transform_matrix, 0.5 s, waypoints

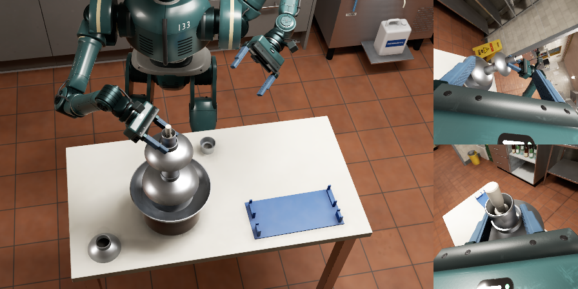R 555 39 1130, 33 81 -48, 92 -38 -1, 53. L 392 262 1232, 82 -52 -25, -22 -69 69, 110. Base. Camera 1576 140 2470, -60 2 -80, -2 100 4
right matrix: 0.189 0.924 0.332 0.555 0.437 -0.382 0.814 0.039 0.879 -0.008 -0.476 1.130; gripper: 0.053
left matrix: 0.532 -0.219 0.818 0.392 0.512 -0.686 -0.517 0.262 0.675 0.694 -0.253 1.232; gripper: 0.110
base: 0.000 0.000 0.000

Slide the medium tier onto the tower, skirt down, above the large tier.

right matrix: 0.189 0.924 0.332 0.554 0.437 -0.382 0.814 0.039 0.879 -0.009 -0.476 1.118; gripper: 0.044
